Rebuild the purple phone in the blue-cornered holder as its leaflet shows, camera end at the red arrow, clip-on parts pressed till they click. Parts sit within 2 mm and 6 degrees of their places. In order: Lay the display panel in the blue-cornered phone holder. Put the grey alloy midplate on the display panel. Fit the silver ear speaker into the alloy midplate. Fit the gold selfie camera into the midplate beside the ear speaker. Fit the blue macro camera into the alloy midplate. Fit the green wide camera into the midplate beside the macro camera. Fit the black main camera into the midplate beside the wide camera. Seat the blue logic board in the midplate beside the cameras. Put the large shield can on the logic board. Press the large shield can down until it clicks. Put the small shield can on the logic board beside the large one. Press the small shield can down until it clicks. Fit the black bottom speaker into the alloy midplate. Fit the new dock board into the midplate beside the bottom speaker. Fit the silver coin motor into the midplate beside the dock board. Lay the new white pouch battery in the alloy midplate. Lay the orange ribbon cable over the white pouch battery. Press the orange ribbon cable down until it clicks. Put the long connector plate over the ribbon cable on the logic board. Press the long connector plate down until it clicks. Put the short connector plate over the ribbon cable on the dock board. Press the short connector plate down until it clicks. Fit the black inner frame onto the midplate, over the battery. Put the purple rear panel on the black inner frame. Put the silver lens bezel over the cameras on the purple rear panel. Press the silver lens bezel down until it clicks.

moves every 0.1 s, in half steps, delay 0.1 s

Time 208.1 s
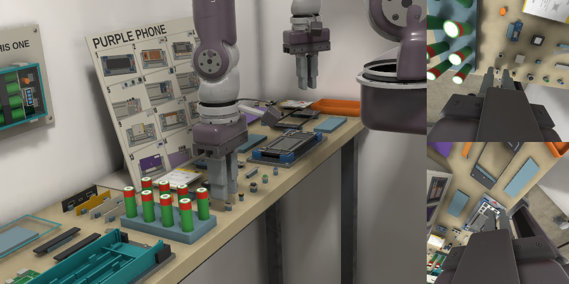C519 R549573552500600499596501529012e579455534 L497596456500600500555500583021e509469453

R527500540502464500500
R528500538500464498500
R526498537500464498500
R525498539502464500500
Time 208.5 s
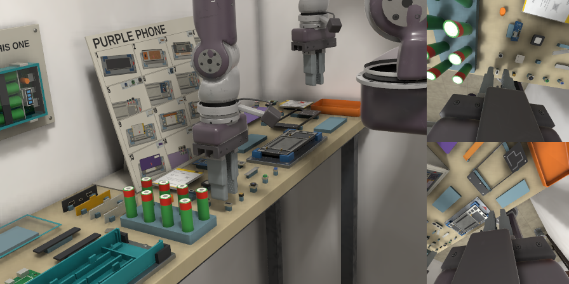C519 R554573559500600499586501551012e582455539 L497596456500600500555500583021e509469453

R524498537502464500500
R523500532500466498500 L502498499
R518500525500468498500
R512498517502470500500
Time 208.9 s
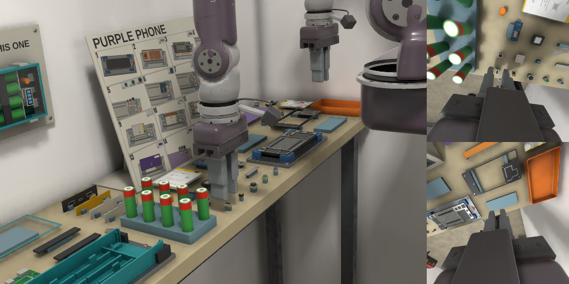C519 R559573568500600499566500575012e585456543 L497596456500600500555500583021e509469452

R508498508502480500500
R505498503500490500500
hold
hold
